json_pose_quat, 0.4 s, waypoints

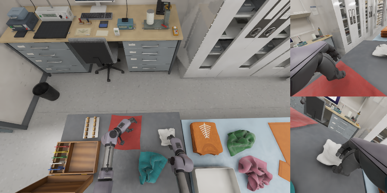R 249 -193 825, 14 17 -98, 99 -1 14, 34, tips 15 22 124, 23 72 125, 5 71 125, -11 40 66, -27 38 59. L 374 82 890, 8 -47 -88, -86 42 -30, 43, tips 15 -18 124, 23 -76 125, 5 -76 125, -11 -40 66, -27 -37 59. Base. Camera 220 -2 1777, 41 -1 -91, -3 -100 0
{"right": {"position": [0.249, -0.193, 0.825], "rotation": [0.012, -0.702, -0.703, -0.110], "gripper": 0.034, "thumb": [0.015, 0.022, 0.124], "index": [0.023, 0.072, 0.125], "middle": [0.005, 0.071, 0.125], "ring": [-0.011, 0.040, 0.066], "little": [-0.027, 0.038, 0.059]}, "left": {"position": [0.374, 0.082, 0.890], "rotation": [0.085, 0.489, -0.837, 0.230], "gripper": 0.043, "thumb": [0.015, -0.018, 0.124], "index": [0.023, -0.076, 0.125], "middle": [0.005, -0.076, 0.125], "ring": [-0.011, -0.040, 0.066], "little": [-0.027, -0.037, 0.059]}, "base": [0.000, 0.000, 0.000]}

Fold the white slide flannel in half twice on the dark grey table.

{"right": {"position": [0.241, -0.192, 0.837], "rotation": [0.006, -0.702, -0.704, -0.110], "thumb": [0.015, 0.023, 0.124], "index": [0.022, 0.072, 0.125], "middle": [0.005, 0.070, 0.125], "little": [-0.027, 0.038, 0.058]}, "left": {"position": [0.374, 0.083, 0.889], "rotation": [0.086, 0.489, -0.837, 0.230], "index": [0.024, -0.076, 0.125], "ring": [-0.012, -0.040, 0.065]}}
